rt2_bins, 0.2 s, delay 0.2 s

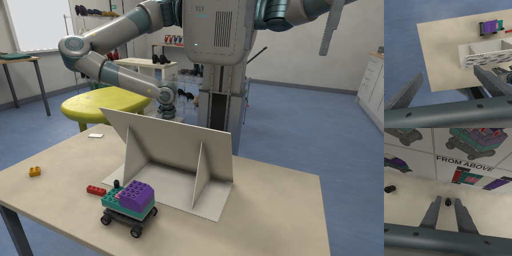R 354 -85 760, 0 0 -100, 6 -100 0, 35. L 551 286 1215, 0 0 -100, 0 -100 0, 128. Base. Camera 1050 301 1249, -84 -34 -42, -39 92 3

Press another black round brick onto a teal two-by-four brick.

0 128 128 128 128 128 128 255 128 128 128 128 128 128 0 128 128 128
